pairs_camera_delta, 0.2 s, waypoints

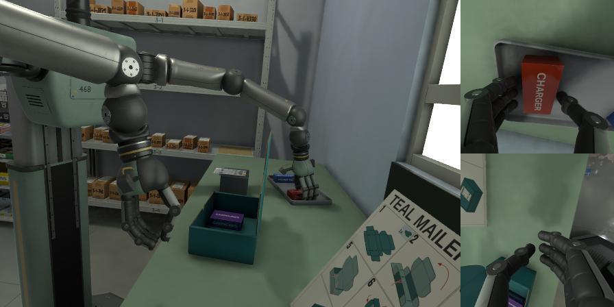R -135 152 531, 24 97 8, -97 24 -6, 5, tips 0 -12 145, 23 11 146, 0 10 146, -23 10 147. L 294 158 1134, 14 95 28, -26 -24 94, 64, tips 0 42 145, 23 -40 146, 0 -40 147, -23 -40 147. Base. Camera 1218, 7 -97 -23

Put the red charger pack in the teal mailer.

R: position x=+0 y=+0 z=+0 grip=+1 thumb thumb_x=+0 thumb_y=+0 thumb_z=+0 index index_x=+0 index_y=+0 index_z=+0 middle middle_x=+0 middle_y=+0 middle_z=+0 ring ring_x=+0 ring_y=+0 ring_z=+0 | L: position x=+0 y=+0 z=+0 rotation rx=+0.0 ry=+0.0 rz=+0.0 grip=-3 thumb thumb_x=+0 thumb_y=-2 thumb_z=+0 index index_x=+0 index_y=+2 index_z=+0 middle middle_x=+0 middle_y=+2 middle_z=+0 ring ring_x=+0 ring_y=+2 ring_z=+0 | base forward=+0 left=+0 turn_left=+0.0
